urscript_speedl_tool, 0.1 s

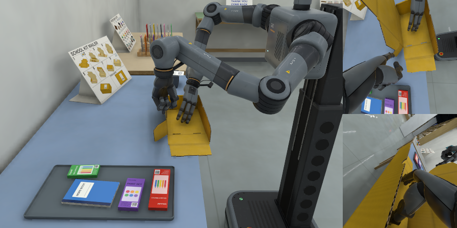R 63 602 1213, -38 93 -2, -2 -3 -100, 96, tips 17 -10 122, 29 106 124, 6 107 125, -18 107 121. L 6 439 893, 32 82 -48, 44 -57 -69, 0, tips 37 -82 87, 33 -143 96, 6 -40 65, -13 -38 60. Base. Camera 1470, 0 44 90, 100 0 0

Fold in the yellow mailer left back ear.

speedl(in_tool([0.000, 0.000, 0.000, 0.00, 0.00, 0.00]), a=5) # right
rq_move(0) # right
set_thumb([0.000, 0.000, 0.000]) # right
set_index([0.000, 0.000, 0.000]) # right
set_middle([0.000, 0.000, 0.000]) # right
set_ring([0.000, 0.000, 0.000]) # right
speedl(in_tool([-0.031, -0.151, -0.042, -0.36, -0.05, 0.04]), a=5) # left
rq_move(255) # left
set_thumb([0.000, 0.000, 0.000]) # left
set_index([0.000, 0.000, 0.000]) # left
set_middle([0.000, 0.000, 0.000]) # left
set_ring([0.000, 0.000, 0.000]) # left
set_base([0.000, 0.000, 0.00])
